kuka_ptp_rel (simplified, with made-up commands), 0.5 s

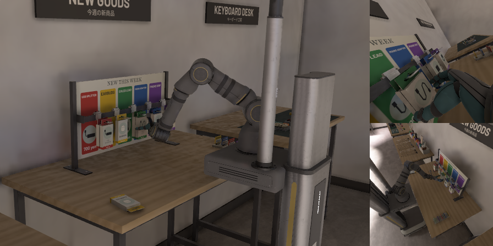R joints -36 49 -11 107 -106 65 -117, 588 60 153, 98 0 -19, 0 -100 0, 67, tips 12 -1 105, 18 79 105, 3 79 105. Torso joints 575. Base. Camera -687 1516 622, 57 -79 -22, -81 -59 3

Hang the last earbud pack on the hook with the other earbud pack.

PTP_REL {A1 -1.60, A2 -6.64, A3 5.57, A4 9.06, A5 -1.05, A6 -2.19, A7 24.34}
GRIP(69.8)
SET_thumb({thumb_x -0.1, thumb_y -1.1, thumb_z 0.0})
SET_index({index_x 0.0, index_y 1.8, index_z 0.0})
